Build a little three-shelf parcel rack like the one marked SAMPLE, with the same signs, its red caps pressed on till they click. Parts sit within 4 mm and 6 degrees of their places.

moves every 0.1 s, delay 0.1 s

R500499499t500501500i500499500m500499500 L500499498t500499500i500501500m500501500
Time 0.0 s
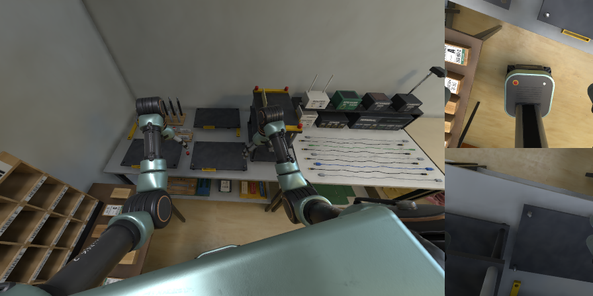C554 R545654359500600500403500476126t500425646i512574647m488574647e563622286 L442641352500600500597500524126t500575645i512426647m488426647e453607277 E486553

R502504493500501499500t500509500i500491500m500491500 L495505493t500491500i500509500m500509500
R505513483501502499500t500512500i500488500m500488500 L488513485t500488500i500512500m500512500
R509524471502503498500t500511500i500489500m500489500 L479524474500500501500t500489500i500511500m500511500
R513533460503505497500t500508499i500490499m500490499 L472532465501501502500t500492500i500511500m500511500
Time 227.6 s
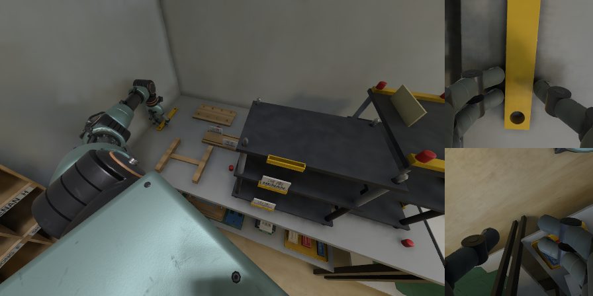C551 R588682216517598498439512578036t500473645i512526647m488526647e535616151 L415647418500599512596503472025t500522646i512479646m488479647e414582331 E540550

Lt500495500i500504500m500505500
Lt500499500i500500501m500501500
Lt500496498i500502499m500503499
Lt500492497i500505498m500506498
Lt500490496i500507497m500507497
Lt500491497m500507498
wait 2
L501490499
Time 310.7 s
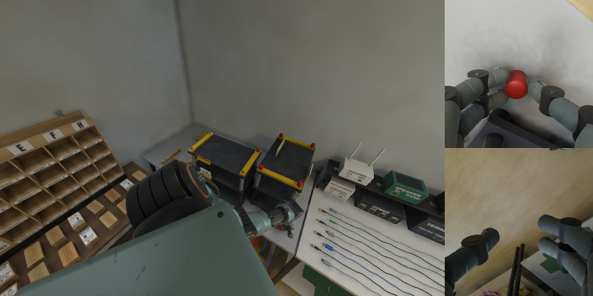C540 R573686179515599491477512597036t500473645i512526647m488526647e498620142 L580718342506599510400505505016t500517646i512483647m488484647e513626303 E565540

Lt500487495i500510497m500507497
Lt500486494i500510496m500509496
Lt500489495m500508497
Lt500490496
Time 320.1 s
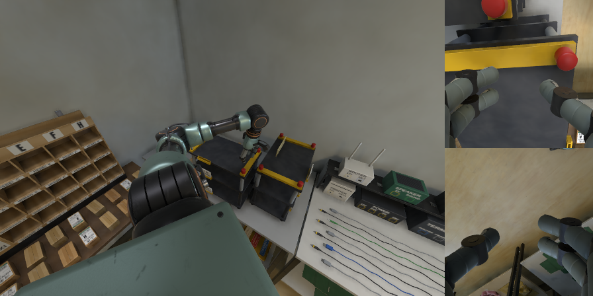C541 R574686179515598491478512597036t500473645i512526647m488526647e498620142 L531628386497599512429507430038t500528646i512473647m488473647e458583356 E565540

hold
hold
hold
B499502500
B497508500
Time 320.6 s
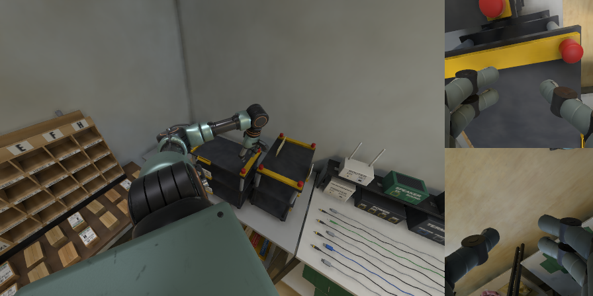C541 R574686179515598491477512597036t500473645i512526647m488526647e498620142 L531628387497599512426506433038t500528646i512473647m488473647e459584356 E565540

B494516500
B491525500
B488534500
B486542500
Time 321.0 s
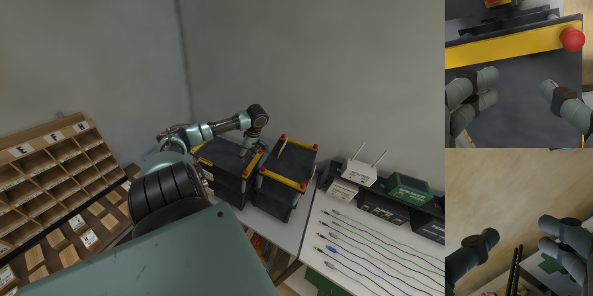C540 R573686179514599491477512597036t500473645i512526647m488526647e495620144 L531628387497599513426506433038t500528646i512473647m488473647e456584359 E565540

B484549499
B482554499
B480559500
B478563500
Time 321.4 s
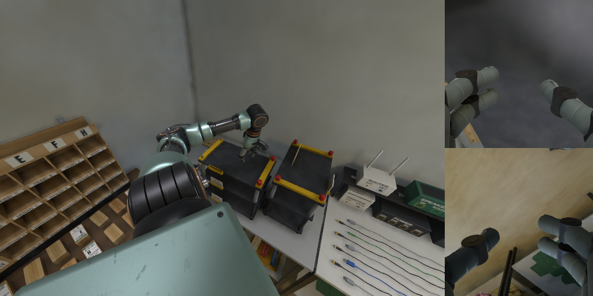C541 R573686179515599491477512597036t500473645i512526647m488526647e496620144 L531628387497599512426506433038t500528646i512473647m488473647e456584358 E565540

B477566500
B476568499
B476569499
B476568500
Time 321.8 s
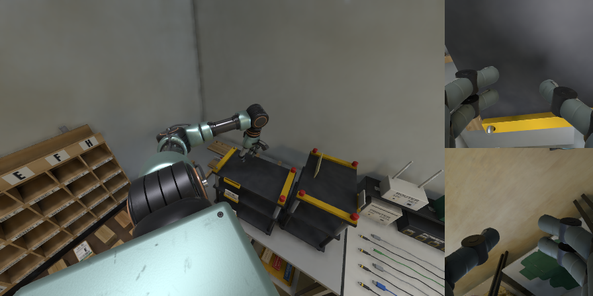C541 R574686179515598491478512597036t500473645i512526647m488526647e496620144 L531628387497599512426506433038t500528646i512473647m488473647e456584358 E565540

B477566500
B478563500
B480560499
B482553499
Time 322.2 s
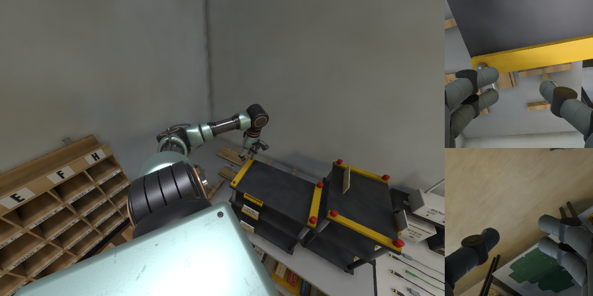C541 R574686178515598491478513597036t500473645i512526647m488526647e497620143 L532628387497599512426506433038t500528646i512473647m488473647e457584357 E565540

B483548500
B486540500
B489533500
B491525500
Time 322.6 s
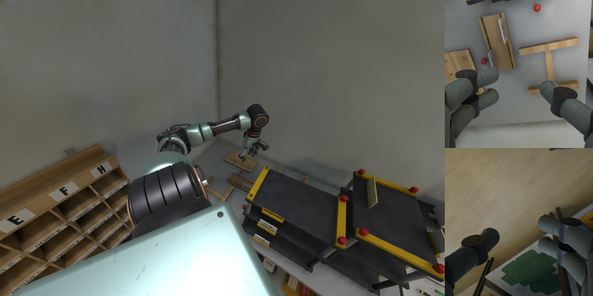C541 R574686178515598491478513597036t500473645i512526647m488526647e499620141 L532628386497599512426506433038t500528646i512473647m488473647e459584356 E565540

B494517500
hold
hold
L502499497
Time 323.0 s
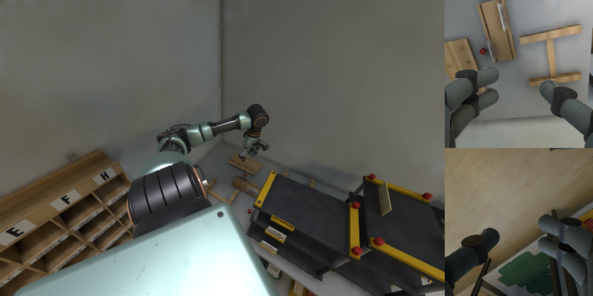C541 R574685178515598491478513597036t500473645i512526647m488526647e500620140 L532628386497599512426506433038t500528646i512473647m488473647e460584354 E565540

hold
hold
hold
hold
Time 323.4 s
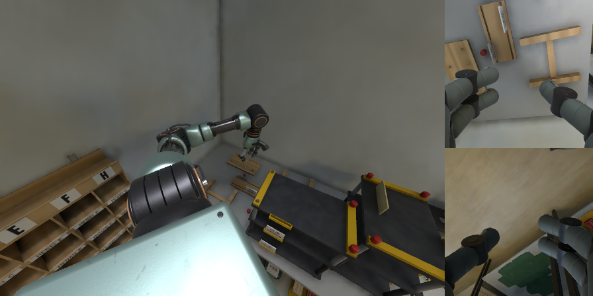C540 R573686179514599491477512597036t500473645i512526647m488526647e498620142 L531628387497599512426506433038t500528646i512473647m488473647e458584356 E565540

hold
hold
hold
L501508498499509501500
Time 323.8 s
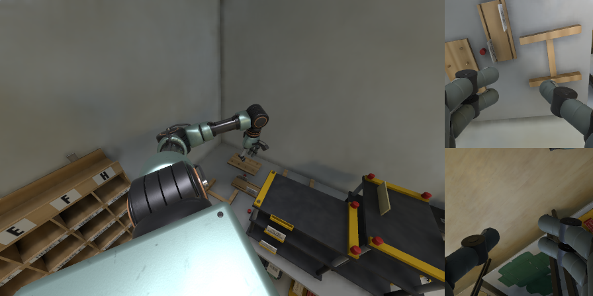C541 R574686179515598491478512597036t500473645i512526647m488526647e499620141 L531629387497599512426506433038t500528646i512473647m488473647e459584355 E565540

L501519499498518501500
L501526500497524501500
L501530500497527501500
L500531499498529501500
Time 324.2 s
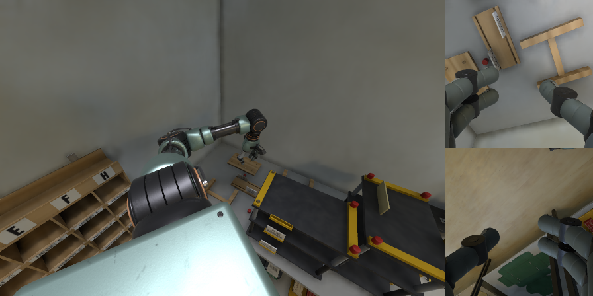C541 R574686179515598491478512597036t500473645i512526647m488526647e498620142 L532637387498600509411503454038t500528646i512473647m488473647e460590353 E565540

L500530498498529501500
L500530497498529501500
L499530497498529501500
L498531497498530500500
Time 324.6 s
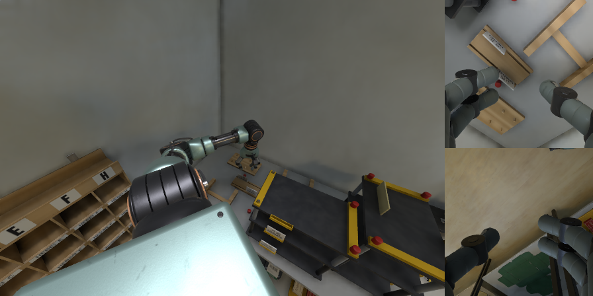C541 R574686179515598491478512597036t500473645i512526647m488526647e498620142 L532651387500600506400501494038t500528646i512473647m488473647e460598349 E565540

L498531496498530500500
L498531495499530499500
L498531495499529499500
L498530494499529499500
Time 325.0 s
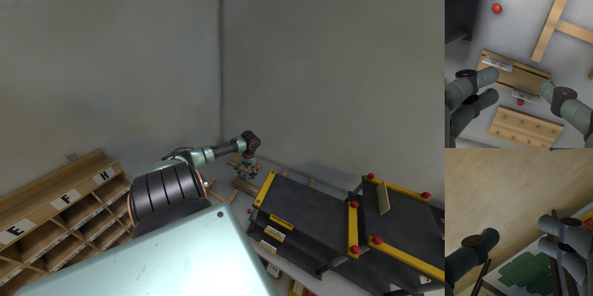C541 R574686179515598491477512597036t500473645i512526647m488526647e498620141 L532664385503600503407501536038t500528646i512473647m488473647e461604344 E565540

L499530493499529499500
L499529493500529499500
L500530492499530499500
L501529490499529499500
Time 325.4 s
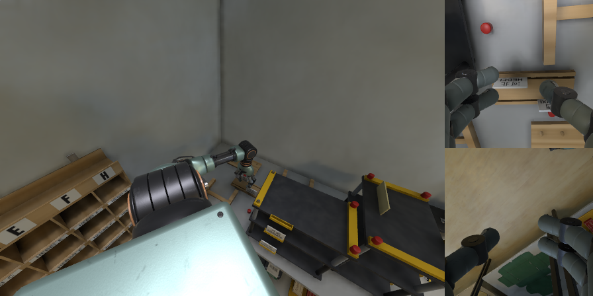C541 R574686179515598491477512597036t500473645i512526647m488526647e498620142 L531677383504600500430503571038t500528646i512473647m488473647e463610339 E565540

L503529488500529498500
L505529487500530498500
L506528485500530498500
L509526483500529497500
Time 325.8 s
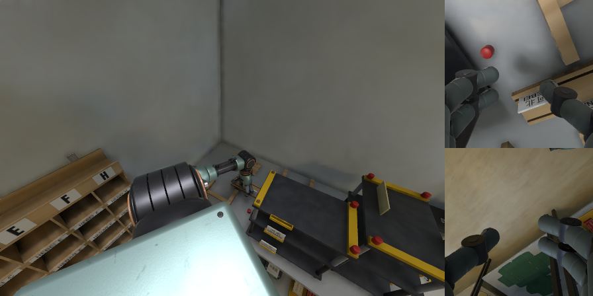C541 R574686179515598491478512597036t500473645i512526647m488526647e499620142 L533690378506600496466506594038t500528646i512473647m488473647e467617333 E565540

L511525483500529497500
L513525482500529497500
L514523481500528497500
L512519482500524498500
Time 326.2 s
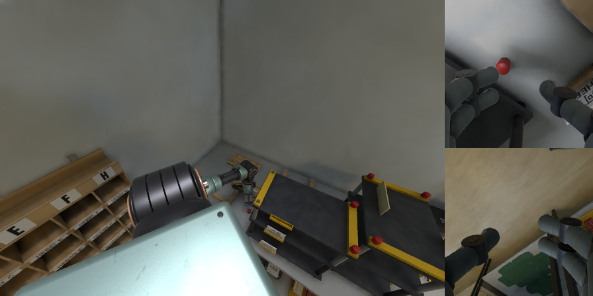C541 R574686179515598491478512597036t500473645i512526647m488526647e498620142 L538701371508599493507507600038t500528646i512473647m488473647e474622327 E565540

L509514486501519498500
L506507492501511498500
L501502497
L499500499500501500500
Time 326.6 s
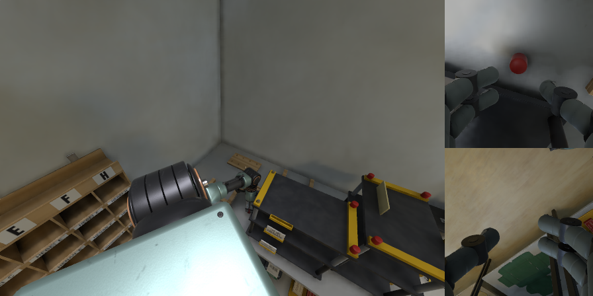C540 R573686179515599491478512597036t500473645i512526647m488526647e498620142 L541706367508599492530505595038t500528646i512473647m488473647e477624325 E565540

hold
hold
L499505500
L499513500500499500500
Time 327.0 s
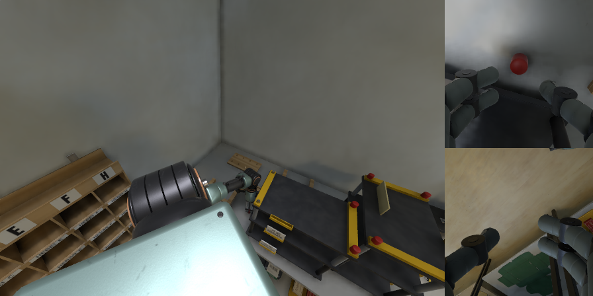C541 R574686179515598491478512597036t500473645i512526647m488526647e498620142 L541707367508599492530506595038t500528646i512473647m488473647e477624324 E565540

L499519500
L499520500
L499517500500500500500
L499514500
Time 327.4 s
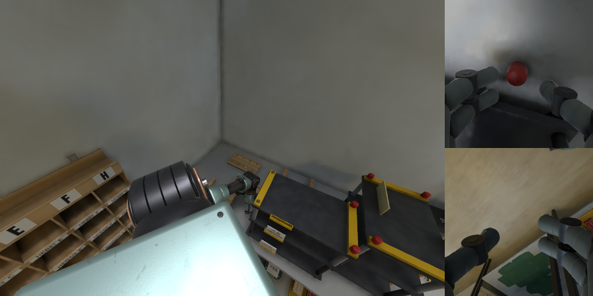C541 R574686179515598491478512597036t500473645i512526647m488526647e498620142 L541715367508599491529506595038t500528646i512473647m488473647e482625323 E565540

hold
L499502499
hold
Lt500495500i500504500m500505500
Lt500487500i500512500m500512500
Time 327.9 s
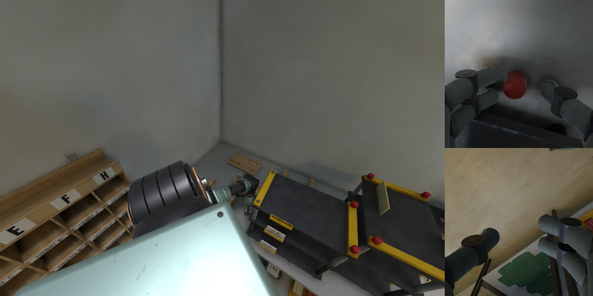C541 R574686179515598491477512597036t500473645i512526647m488526647e498620142 L541718367508599491529506595038t500528646i512474647m488473647e484625323 E565540

Lt500490500i500509500m500509500
Lt500489496i500509497m500509497
Lt500497500i500503500m500503500
Lt500490497i500508498m500508498
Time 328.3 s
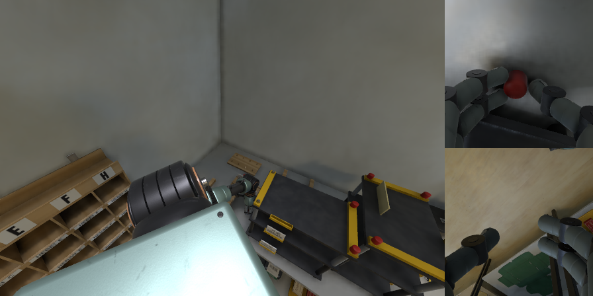C541 R574686179515599491477512597036t500473645i512526647m488526647e498620142 L541718367508599491529506595015t500516644i512484646m488484646e484625323 E565540

Lt500478490i500517494m500517494
Lt500468480i500526487m500526487
Lt500473485i500521490m500522490
Lt500478489i500519492m500520492
